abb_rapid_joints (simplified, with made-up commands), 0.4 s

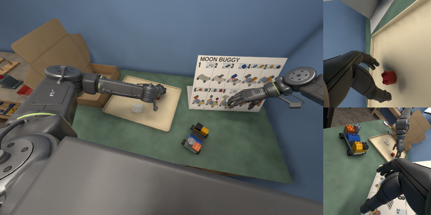R joints 94 66 -109 92 130 -67 -84, 469 -289 138, 0 0 -100, -11 99 0, 80, tips 13 -7 104, 18 85 106, 3 85 106, -11 86 102, -23 82 89. L joints 73 43 -105 112 17 -61 44, 523 135 42, 34 38 -86, -73 68 1, 64, tips 12 -1 105, 20 -78 105, 5 -77 105, -9 -34 55, -18 -33 50. Torso joints 727. Camera 120 15 582, 50 12 -86, 23 -97 0
T_ROB_R: MoveAbsJ [94.5,65.6,-108.7,91.6,129.5,-66.8,-83.9], v10, fine, tool0;
T_ROB_R: g_MoveTo 79.8;
T_ROB_R: Set_thumb [13.1,-7.1,104.3];
T_ROB_R: Set_index [17.7,85.3,105.5];
T_ROB_R: Set_middle [3.2,85.3,105.7];
T_ROB_R: Set_ring [-10.6,85.8,102.2];
T_ROB_R: Set_little [-22.6,82.4,88.6];
T_ROB_L: MoveAbsJ [73.3,42.6,-105.5,112.3,17.4,-60.5,43.6], v10, fine, tool0;
T_ROB_L: g_MoveTo 63.9;
T_ROB_L: Set_thumb [12.5,-1.0,104.6];
T_ROB_L: Set_index [19.9,-78.0,105.4];
T_ROB_L: Set_middle [5.3,-77.1,105.1];
T_ROB_L: Set_ring [-8.6,-34.1,55.5];
T_ROB_L: Set_little [-17.5,-32.8,50.0];
Set_torso [727.0];

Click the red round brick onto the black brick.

T_ROB_R: MoveAbsJ [94.5,65.6,-108.7,91.6,129.5,-66.9,-83.8], v10, fine, tool0;
T_ROB_R: g_MoveTo 80.0;
T_ROB_R: Set_thumb [13.1,-7.3,104.6];
T_ROB_R: Set_index [17.7,86.0,105.5];
T_ROB_R: Set_middle [3.2,85.5,105.7];
T_ROB_R: Set_ring [-10.7,86.0,102.2];
T_ROB_R: Set_little [-23.3,85.3,86.8];
T_ROB_L: MoveAbsJ [84.2,47.4,-110.5,102.9,63.3,-32.0,15.5], v150, fine, tool0;
T_ROB_L: g_MoveTo 57.7;
T_ROB_L: Set_thumb [12.5,-4.0,104.4];
T_ROB_L: Set_index [19.9,-74.4,105.3];
T_ROB_L: Set_middle [5.3,-74.3,105.1];
T_ROB_L: Set_ring [-8.6,-34.2,55.6];
T_ROB_L: Set_little [-17.2,-32.8,50.2];
Set_torso [726.2];
